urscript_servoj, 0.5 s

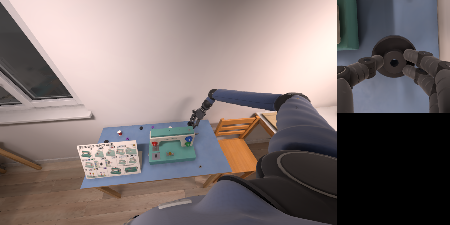R joints 58 64 -82 84 -57 6 127, 722 -507 877, 9 34 -94, 94 -35 -4, 33, tips 0 -29 176, 15 26 178, -15 27 178. Torso joints 927. Base. Head -20 45. Camera 133 -38 1745, 66 -24 -71, -34 -94 0
servoj([1.0076, 1.1201, -1.4292, 1.4740, -0.9887, 0.1064, 2.2231])
rq_move(199)
set_thumb([0.000, -0.029, 0.176])
set_index([0.015, 0.026, 0.178])
set_middle([-0.015, 0.027, 0.178])
set_torso([0.927])
set_base([0.000, 0.000, 0.0000])
set_head([-0.3494, 0.7844])

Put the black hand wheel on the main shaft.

servoj([0.7742, 1.3025, -1.3703, 1.3934, -0.6019, 0.8332, 2.0551])
rq_move(224)
set_thumb([0.000, -0.006, 0.168])
set_index([0.015, 0.008, 0.172])
set_middle([-0.015, 0.009, 0.172])
set_torso([0.926])
set_base([0.000, 0.000, 0.0003])
